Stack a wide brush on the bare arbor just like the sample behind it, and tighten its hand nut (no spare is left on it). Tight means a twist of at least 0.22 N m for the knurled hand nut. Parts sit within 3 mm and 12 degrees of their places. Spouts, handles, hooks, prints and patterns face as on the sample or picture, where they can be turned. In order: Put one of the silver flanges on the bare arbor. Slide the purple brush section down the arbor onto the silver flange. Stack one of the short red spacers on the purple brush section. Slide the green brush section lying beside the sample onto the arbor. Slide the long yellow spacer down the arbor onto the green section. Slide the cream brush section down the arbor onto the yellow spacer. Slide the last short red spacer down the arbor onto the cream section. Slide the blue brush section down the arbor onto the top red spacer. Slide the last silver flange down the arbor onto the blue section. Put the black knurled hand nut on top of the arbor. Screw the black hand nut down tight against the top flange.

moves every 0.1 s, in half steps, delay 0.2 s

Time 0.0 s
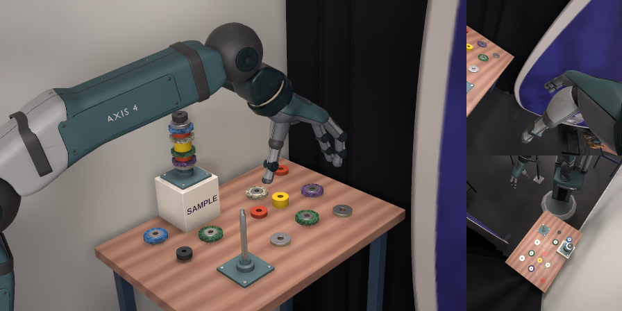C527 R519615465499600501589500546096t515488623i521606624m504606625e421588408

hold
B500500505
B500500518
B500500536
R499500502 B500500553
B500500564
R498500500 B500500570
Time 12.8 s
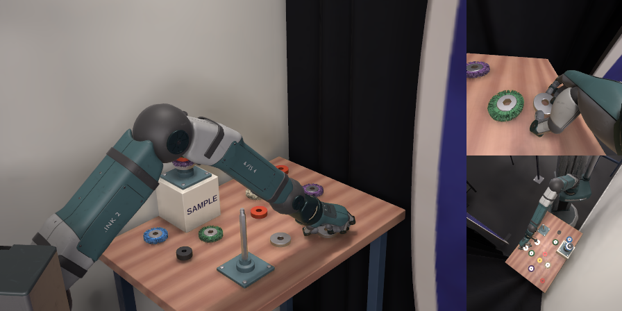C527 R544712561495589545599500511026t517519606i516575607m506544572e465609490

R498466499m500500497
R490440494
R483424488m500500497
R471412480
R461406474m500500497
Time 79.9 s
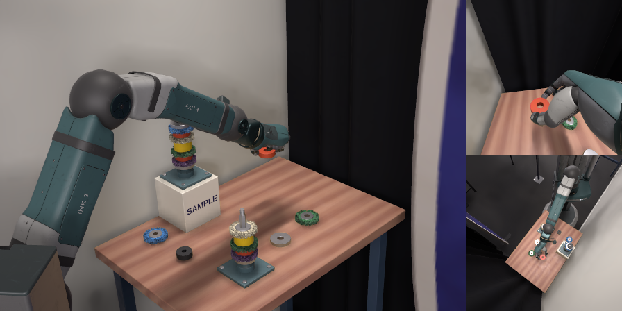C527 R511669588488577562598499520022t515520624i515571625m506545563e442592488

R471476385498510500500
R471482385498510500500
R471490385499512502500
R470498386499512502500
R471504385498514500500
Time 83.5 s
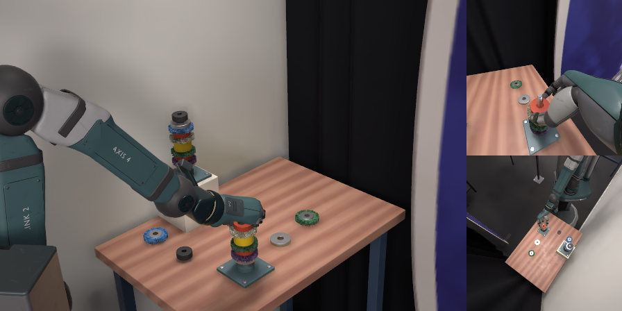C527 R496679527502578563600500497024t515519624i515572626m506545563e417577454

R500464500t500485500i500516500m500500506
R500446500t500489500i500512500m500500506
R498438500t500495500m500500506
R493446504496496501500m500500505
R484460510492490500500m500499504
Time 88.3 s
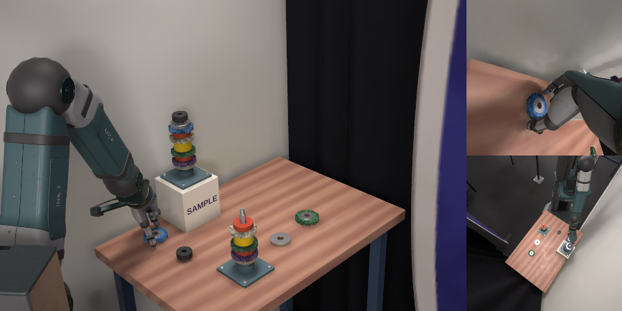C527 R443706564522598500499500600046t515505624i515588625m506544574e421584482

R500500500
hold
Rt500504500i500495500
hold
Rt500504500i500495500
Rt500504500i500495500
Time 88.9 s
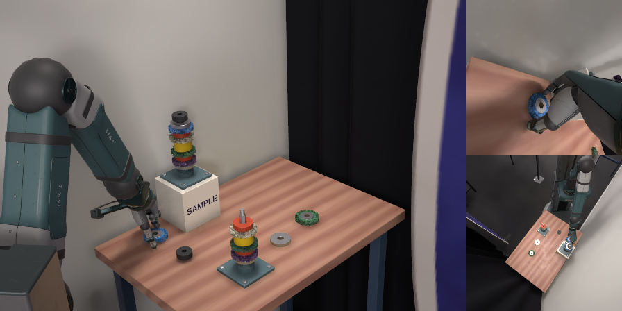C527 R443707564522598500499500600043t515507624i515586625m506544574e421585483

Rt500504500i500495500
Rt500504500i500495500
Rt500499500i500499500
Rt500504500i500496500m500500499
Rt500508499i501492499m500500497
hold
R500498500t501509499i501491499m500500497
R502482500m500500497
R503464497m500500497
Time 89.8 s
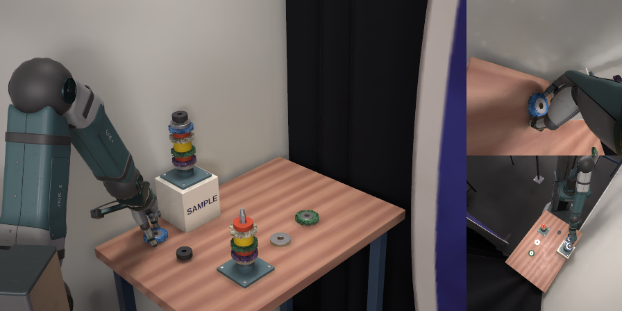C527 R443707564522598500499500600035t515511624i515579625m506544572e421585483

R506440490500500498500m500500497
R512422483
R524408470501504496500t500508500m500500497
R536404461501506496500
R551410453499510496500
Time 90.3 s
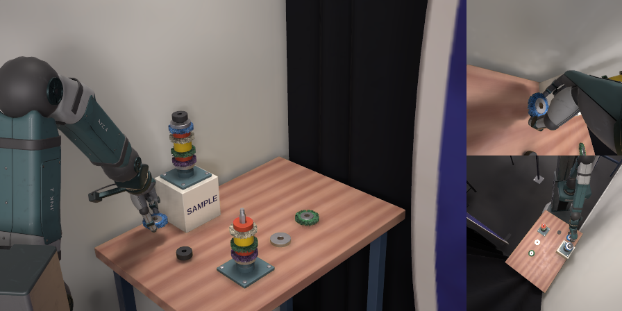C527 R444693561523597500499500600035t516511624i515579625m506544567e419581474

R562418451499514496500m500500497
R575428450500518498500
R582434448498522499500
R591444448498524499500
R597454447500526498500
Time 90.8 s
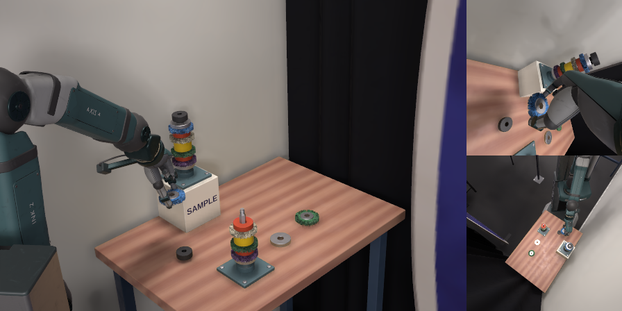C527 R459672549526597498511499599035t515511624i515579625m507544563e413577453

R602468444500528498500
R603482441498528500500
R600498444498528499500
R589508449500524498500
R571512459500518498500
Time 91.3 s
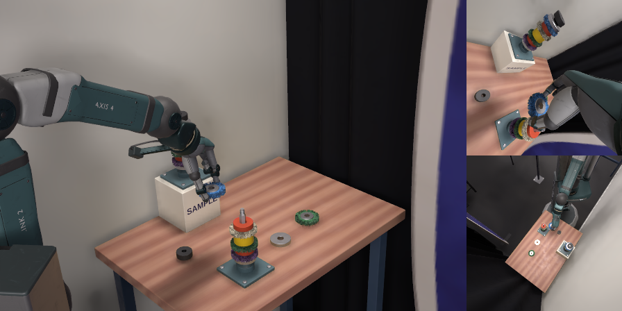C527 R482663536525596491534500594035t515511624i515579625m507544563e411577449

R551510470500512498500
R528506481
hold
hold
hold
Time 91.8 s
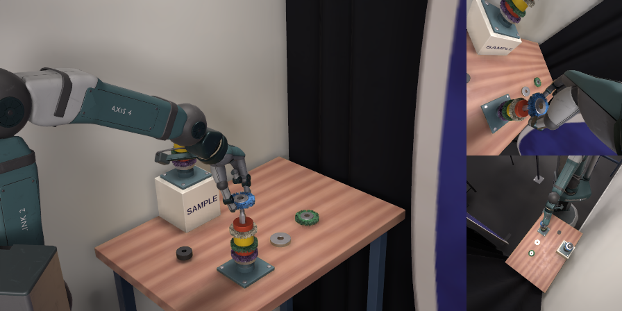C527 R495665528525596488545500590035t515511624i515579625m507544563e414577452

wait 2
R500506500497496497500
R499510502497492495500
R497514503497490495500
R497514503499492494500
R498516500
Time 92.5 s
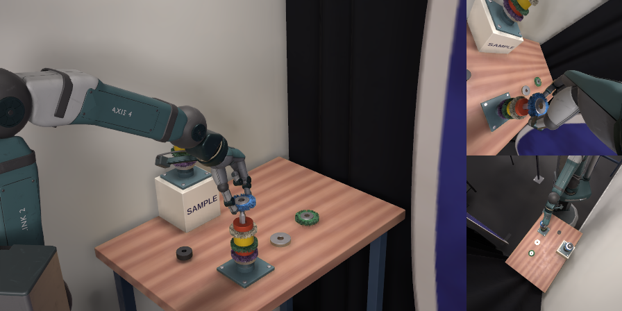C527 R495666528527596487542500591035t515511624i515579625m507544563e414577452

R500518500
R500520500
R502520500
R500522500
R500522500
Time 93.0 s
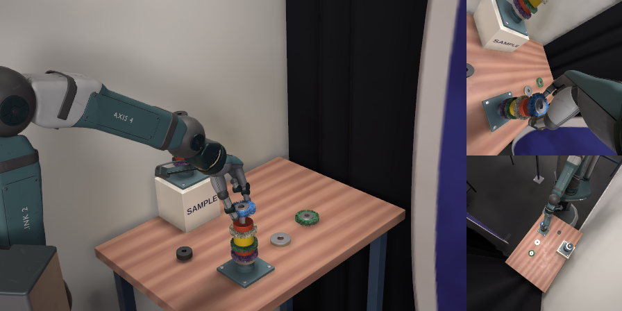C527 R495670529530595488539500592035t515511624i515579625m507544563e415577453

R500522500
R500518498
hold
R500504500
hold
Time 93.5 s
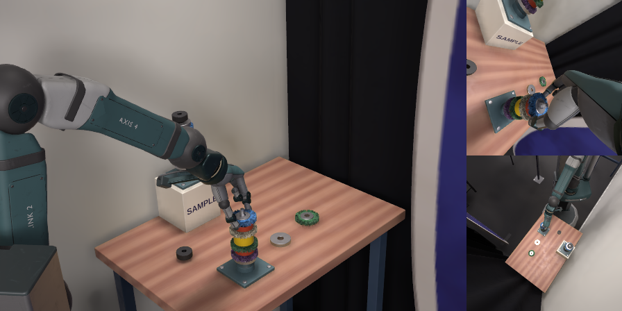C527 R495676529530595488539500592035t515511624i515579625m507544563e418578455

hold
Rm500501500
Rt500505500i500496501
Rt500496502i500508502m500500503
Rt500486501i500516501m500499507
Rt501482500i501524498m500499509
Rt500481497m500499508
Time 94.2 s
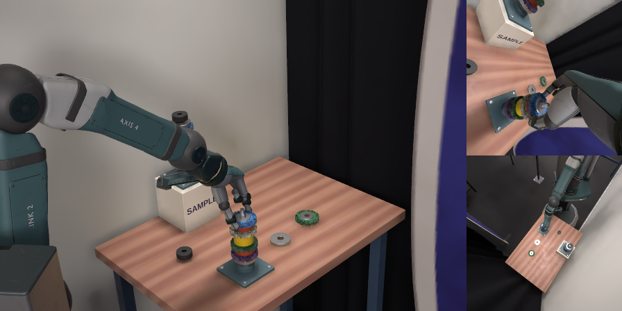C527 R495676529530595488539500592036t515511625i515580626m506545563e418578455

Rm500500505
Ri500504499
hold
hold
hold
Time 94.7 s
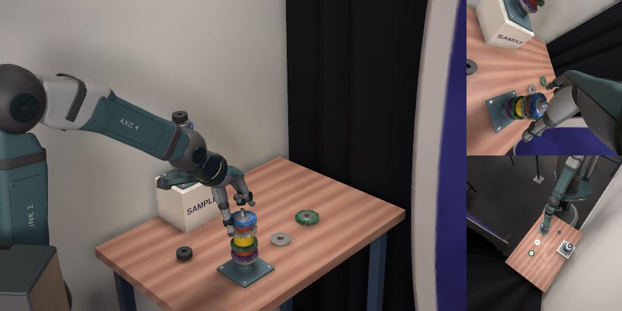C527 R495676529530595488539500592070t515489623i516605624m507543574e418578455

R500482500t500504501i499495501
R500466500
R505454505500504502500t500506501i500495501
R513452511503508505500
R523458521507516511500
R529470528509522514500
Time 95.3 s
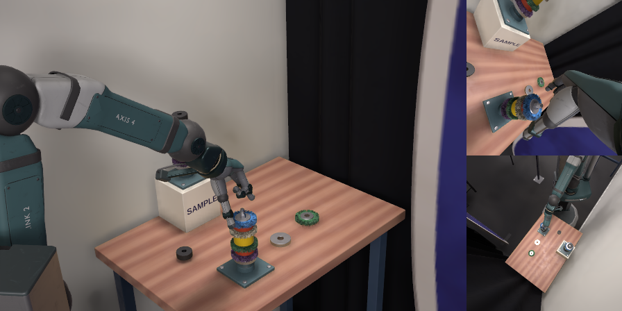C527 R495670529529595488540500592065t515492624i515601625m506543574e416577454

R537480537514526517500
R540490540516530517500
R542502542516530517500
R544514541518530516500
R544528541520532514500
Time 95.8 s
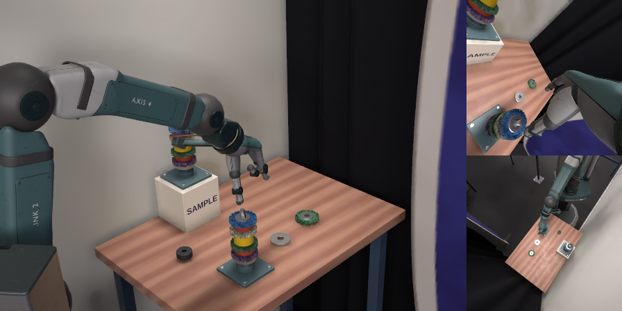C527 R502663537515599493557498582062t515495624i515600625m506543574e422578459

R544540541522532513500
R542554540521530512500
R542566538521530512500
R536578533523530511500
R531586528525528509500
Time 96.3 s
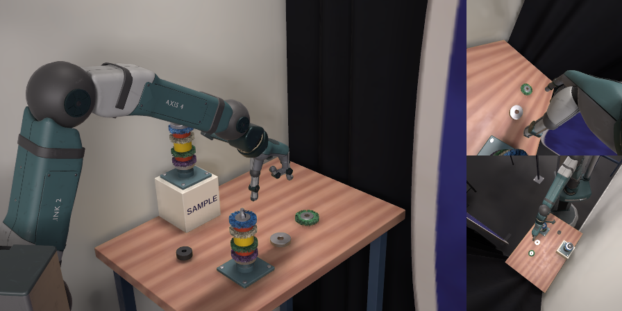C527 R513671548501600507578495562062t515495624i515600625m506543574e434583470

R523590519522524505500
R517588512517518504500
R510570508511510502500
R505550503506506501500
R500526500
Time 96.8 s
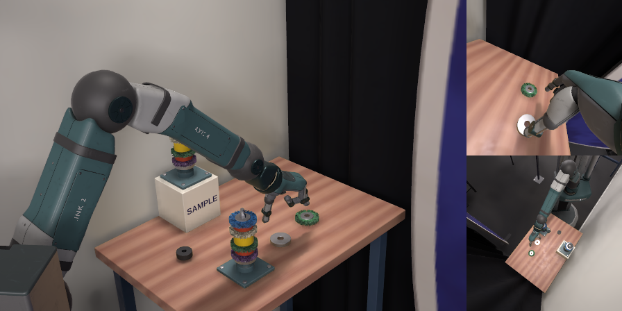C527 R520693556496596526590492542062t515495624i515600625m506544574e446591480

hold
hold
hold
hold
R513500503
R526500506500502500500
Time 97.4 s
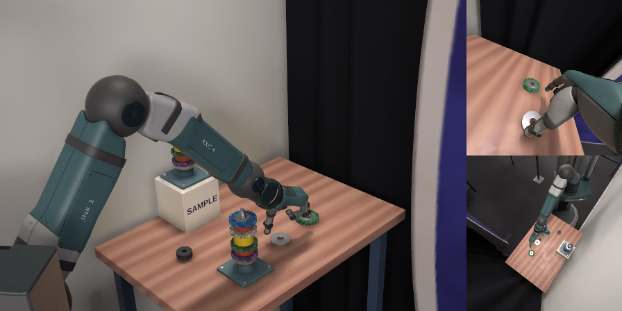C527 R521700556497596529591491539062t515495624i515600625m506544574e449593483

R535502508
R535504508500502500500
R526514504500502500500
R513522501
R504524499
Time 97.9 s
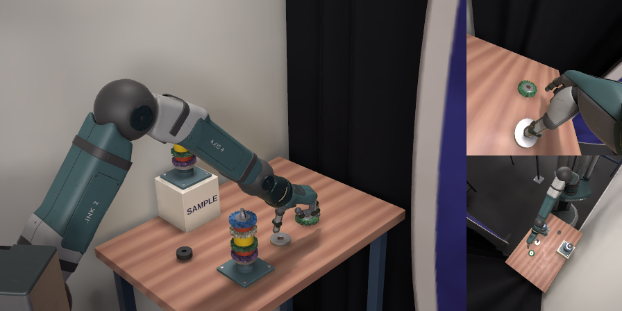C527 R527700558497596529592491538062t515495624i515600625m506544574e452596485

R502518500
R500516500
R500512500
hold
hold
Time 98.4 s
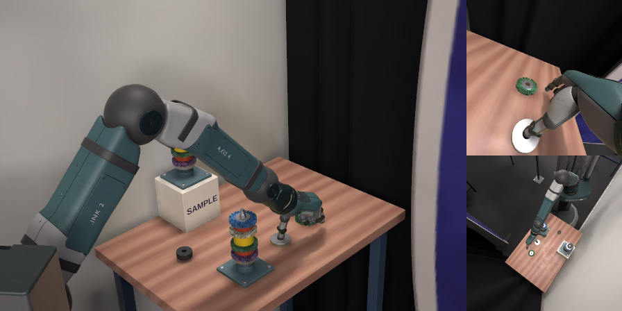C527 R529705558497596529592491538062t515495624i515600625m506543574e455599486

R504502501
R509502502
R515502505
R522502507500502500500
R531502509
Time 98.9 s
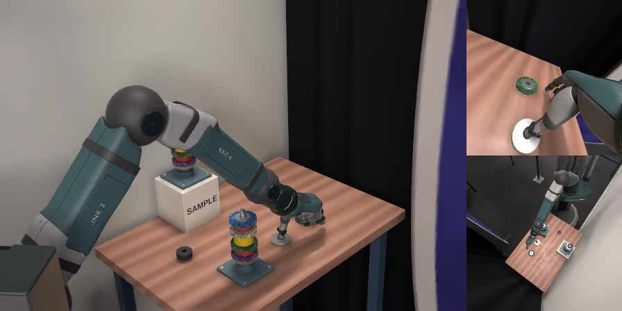C527 R529706558497596529592491538063t515494624i515600625m506544574e456600487

R542502513500502500500t500502501
R549502517501504498500
R551502517t500503501
R544502514t499505501
R537502510500502500500
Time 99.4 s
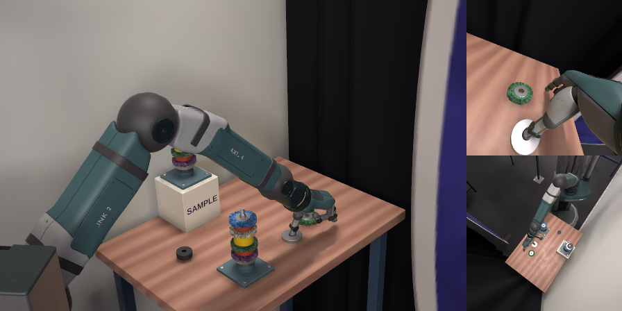C527 R536706561497596528593492536065t516492624i515600625m506544574e460604489

R522502505t499505501
hold
R502500500t499504501
hold
Rt498503500
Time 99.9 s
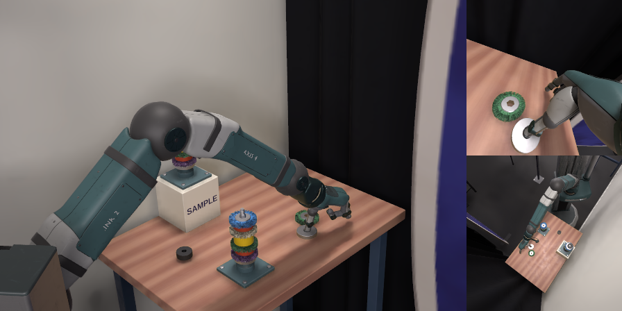C527 R545706564498596528594492534062t516494625i515600625m506544574e463609491

R500502500t498502500
R500500500t499499500i500494501
R498486500t500497500i500486495
R496470499502500500500i500487494
R487462495503504503500t501497499i500489486
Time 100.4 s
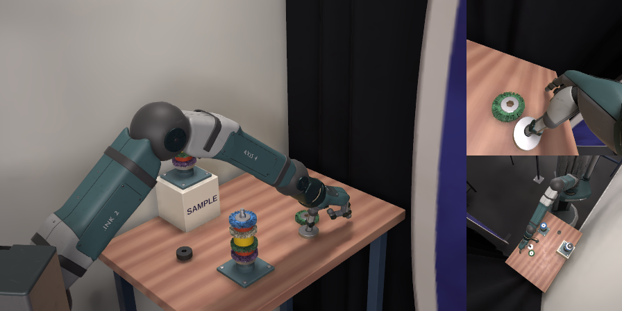C527 R545706564498596529594492534059t515497625i515600625m506544574e463609491

R475470491506508507500t500508501i500495502m500500499
R458488489509512510500t500501499i500502502m499500500
R445504486511514512500t500508499i500499495
R452518487509512512500t500508494i500499492m500500501
R467524491507510511500t500511491i500498493
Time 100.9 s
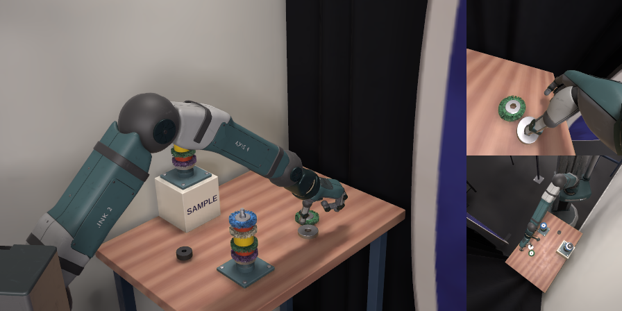C527 R541699563496595532595494530051t515497625i515583620m506544574e459603488

R485520495504506507500
R494508499t500505491
Rt500508499i501493498m500500499
Rt500500499i500500499m500500499
Rt500500497i500501500m500500499
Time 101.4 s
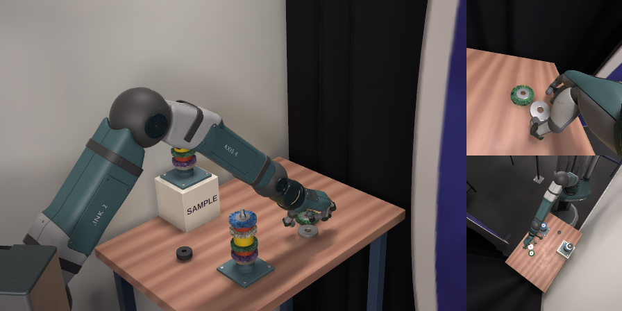C527 R532703561491592538598500522037t515510615i515581612m506544575e457601487

Ri499504501m500500501
Rm500500501
hold
R500502500
R500514500
R502526500
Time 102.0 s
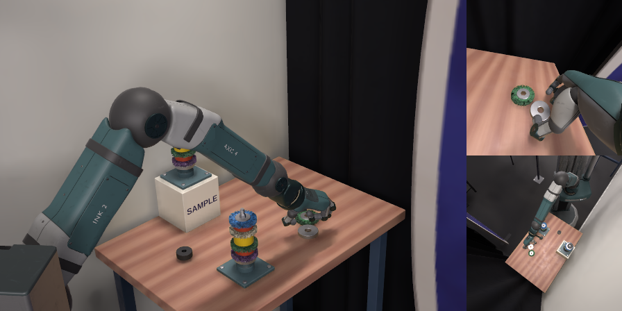C527 R532703561491592538598500522035t515512611i515581612m506544575e457601487

R502530501
R502526500
R500522500
R500518500
hold
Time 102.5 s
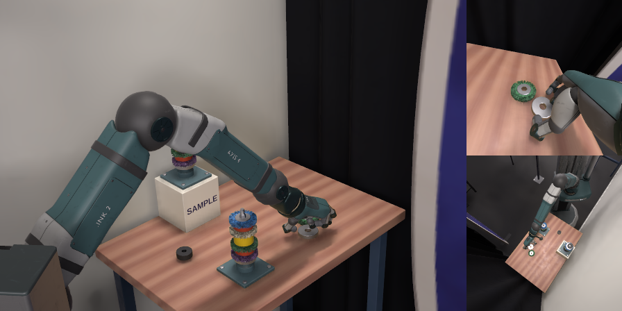C527 R532709561491592538598500522035t516512611i515581612m506544575e459603489

hold
R500508500500500500500t500505496i501495496
R500510500
R500510500t500505497
Ri501497499
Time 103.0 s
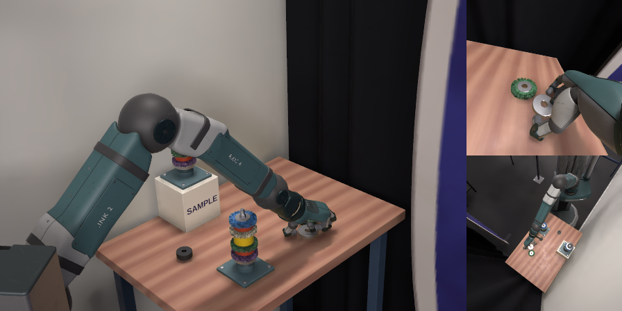C527 R533711561492592538598500522034t516513610i515580611m506544575e460604490

Rt500502500i500499500m500500499
Rt500505499i501496499m500500497
Rt500509498i501493498
Rm500500497
Rt500509498i501491497m500500497
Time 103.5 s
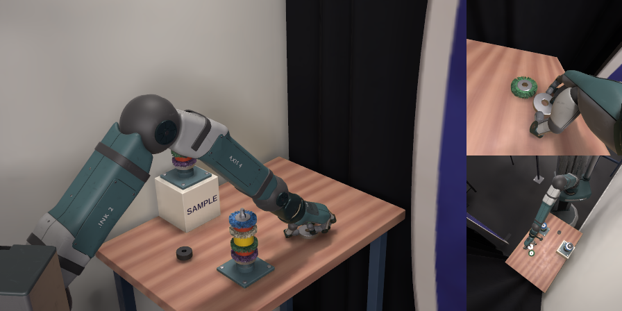C527 R533712561492592538598500522027t517518606i516576608m506544573e460605490

R500498500m500500497
R498484499m500500497
R497464497i501491498m500500497
R492436492
R486416485m500500497
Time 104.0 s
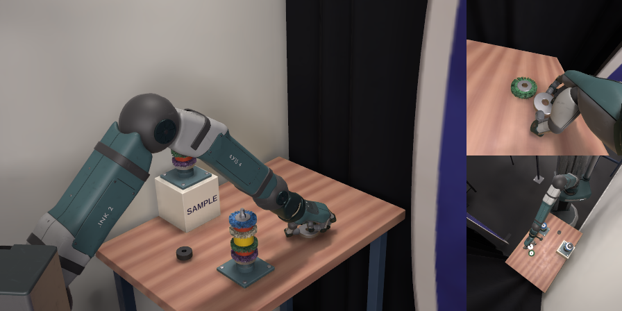C527 R532710561491592538598500522026t516519606i516576607m506544568e459604490

R476404475
R464398467t501508498m500500497
R454402459500500500500
R444408453
R437416449m500501499
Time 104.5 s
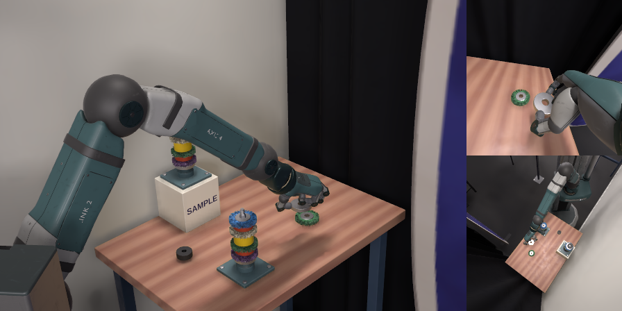C527 R526687555492592538598500521026t516519606i516576607m506544564e449592480

R434422445
R427438441
R422456440
R425482441
R432504444
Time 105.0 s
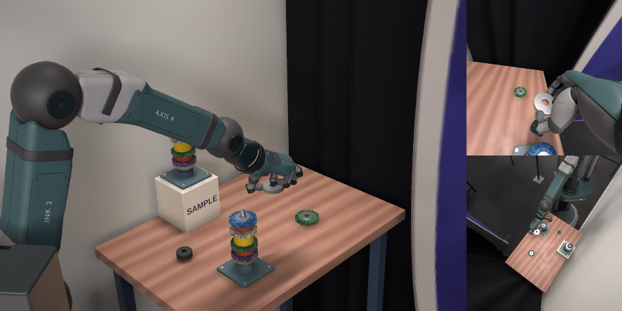C527 R510668541492592539598499521026t516519606i516576607m506545563e429580463

R445514455
R460514468
R480508484
hold
R500500500
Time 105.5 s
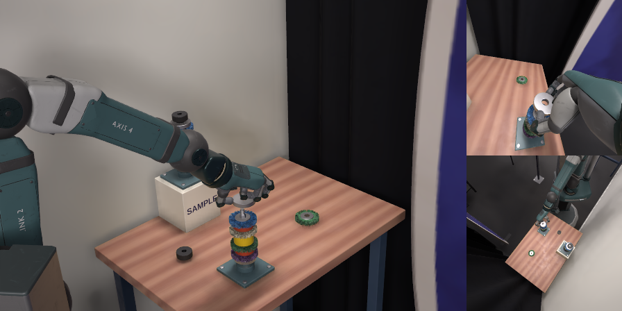C527 R495669529492592538598499521026t516519606i516576607m506545563e414577452

hold
R500502500
R498506500502502501500
R498512500
R498516500502502501500
R498516500
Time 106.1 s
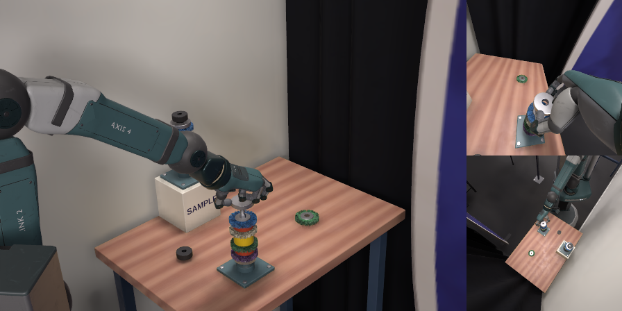C527 R495670529492592538598500521026t516519606i516576607m506545563e414577451

R500516500
R500516498
R500516498
R500516500
R500514500
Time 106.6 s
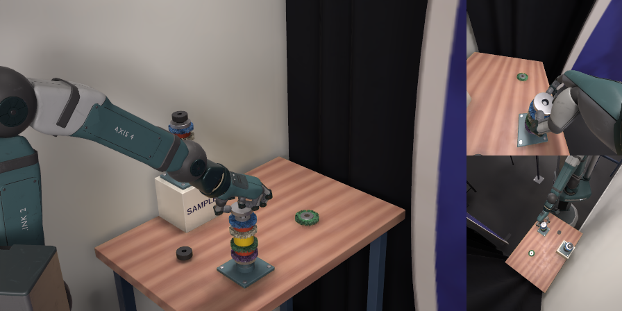C527 R495674529492591540598500520026t516519606i516576607m506545563e416577453

R500512500
R500506500
hold
hold
Rt501508499i501492500
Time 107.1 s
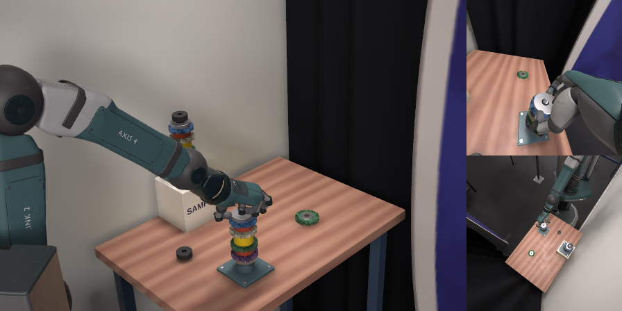C527 R495677529492591540598500520026t516519606i516576607m506545563e417577454

Rt502503507i499499510m500500501
R500502500t500492516i498517516m500499505
R500506500500500500500t498480517i497528514m500500506
R499516502t496472510i498528509m500500506
Rt498476502i501514501m500500506
Ri502504499m500500505
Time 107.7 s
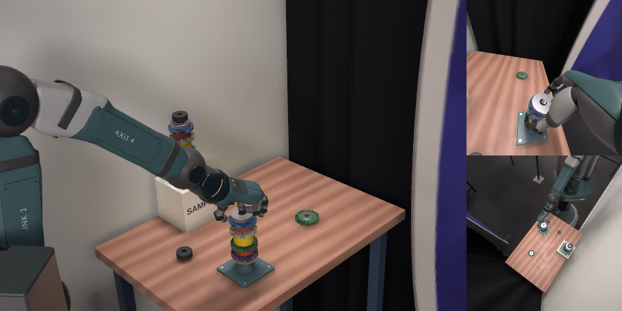C527 R495677529493591540598499520049t516507624i513597624m506544568e417577454

Rt501495499m500499504
hold
R500498500t500505501i500495500m500500501
R500482498t500513501i500489500
R500464500t500513501
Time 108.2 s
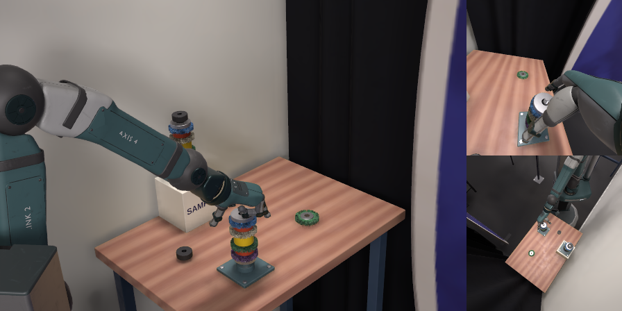C527 R495678529492591540598500520069t515488623i515601625m506543574e417577454

R500446500t500510500
R498440500t500508499i500492499
R493448504496494499500t500510500i500488500
R487464507491488498500t500511500i500494500
R478480513487480497500t500504500i500495500
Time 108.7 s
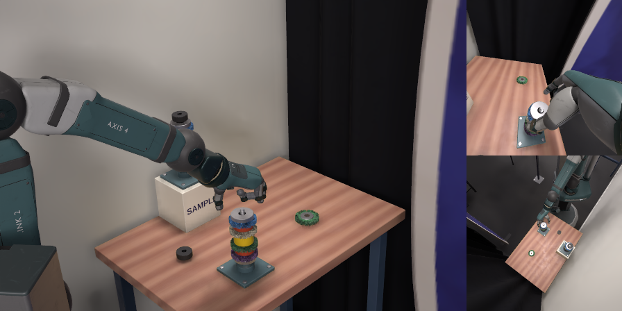C527 R495666529492591540598500520045t515505625i515586625m506544574e413577450

R471488515485474495500t500503500
R465496518482470494500t500502500
R463504519482468494500t500503500
R462512521482466492500t500502500i500496500
R460516522484464491500t501508499i501490499m500500498
